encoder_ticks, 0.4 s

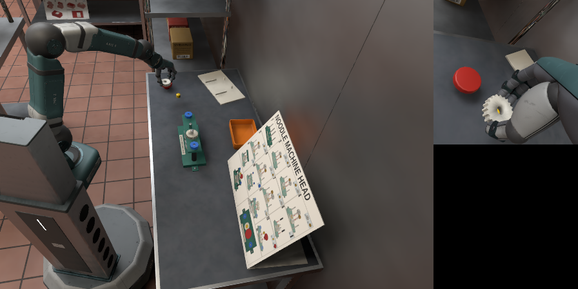R joints 32 10 111 22 0, 522 -268 99, 1 0 -100, 85 -53 0, 35, tips 15 21 124, 24 71 125, 6 71 125. Torso joints 505. Base. Camera -544 -612 883, 68 5 -73, 15 -99 7
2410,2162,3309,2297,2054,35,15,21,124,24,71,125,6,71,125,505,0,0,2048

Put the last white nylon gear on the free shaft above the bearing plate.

2534,2083,3371,2318,2049,20,16,37,121,23,63,123,6,63,123,505,0,0,2048
